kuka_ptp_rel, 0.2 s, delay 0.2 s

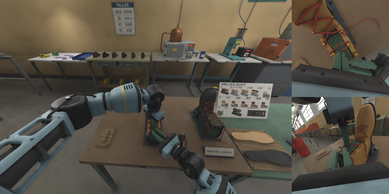R joints 19 21 -33 117 -145 21 -14, 458 -23 148, 70 71 -7, 71 -70 -1, 16. L joints 99 8 -90 75 -97 87 -158, 512 -7 152, 0 0 -100, -72 -70 0, 2. Torso joints 478. Base. Camera 150 6 614, 80 6 -60, 7 -100 0

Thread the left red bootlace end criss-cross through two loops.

R: PTP_REL {A1 0.76, A2 0.58, A3 -0.53, A4 -0.39, A5 0.89, A6 -0.34, A7 -0.06}
L: PTP_REL {A1 -0.29, A2 0.85, A3 0.38, A4 0.85, A5 -0.41, A6 0.19, A7 12.22}
L: GRIP(0.0)
